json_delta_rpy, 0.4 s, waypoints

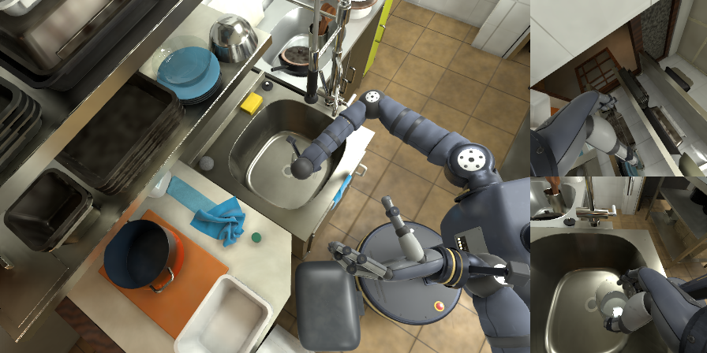R 478 -466 893, 35 -31 -88, -91 -32 -24, 69, tips 16 7 125, 21 91 125, 4 91 125, -12 86 122, -27 86 110. L 468 -72 1499, 48 -86 17, -87 -50 -4, 96, tips 15 12 123, 21 -106 124, 4 -106 125, -13 -107 122, -28 -104 102. Camera 596 14 2018, 3 -37 -93, -98 18 -10

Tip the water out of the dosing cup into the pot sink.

{"right": {"position": {"x": 27.3, "y": 55.2, "z": 55.0}, "rotation": {"roll": 12.6, "pitch": -7.1, "yaw": -5.5}, "grip": 0.57, "thumb": {"thumb_x": 0.0, "thumb_y": 27.0, "thumb_z": -3.0}, "index": {"index_x": -0.2, "index_y": -16.8, "index_z": 0.0}, "middle": {"middle_x": 0.3, "middle_y": -6.6, "middle_z": -0.3}, "ring": {"ring_x": 0.0, "ring_y": -0.2, "ring_z": 0.0}, "little": {"little_x": -0.3, "little_y": 0.6, "little_z": 0.2}}, "left": {"position": {"x": -0.6, "y": 0.2, "z": 0.2}}}
